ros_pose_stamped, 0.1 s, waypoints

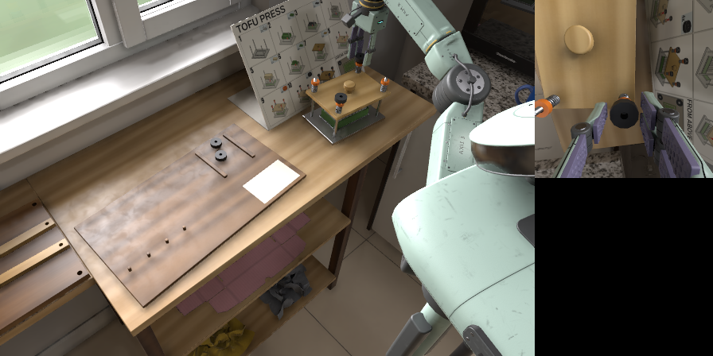R 812 -193 161, 0 0 -100, 99 15 0, 38. Base. Camera -40 484 864, 59 -27 -76, -41 -91 1
pose: {position: {x: 0.8124, y: -0.1926, z: 0.1606}, orientation: {x: -0.653, y: -0.757, z: -0.002, w: 0.001}}
gripper: {position: 0.0384}
base: {forward: 0.0000, left: 0.0000, turn_left: 0.000}

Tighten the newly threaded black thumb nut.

pose: {position: {x: 0.8123, y: -0.1928, z: 0.1608}, orientation: {x: -0.552, y: -0.834, z: -0.001, w: 0.001}}
gripper: {position: 0.0378}
base: {forward: 0.0001, left: -0.0005, turn_left: 0.000}
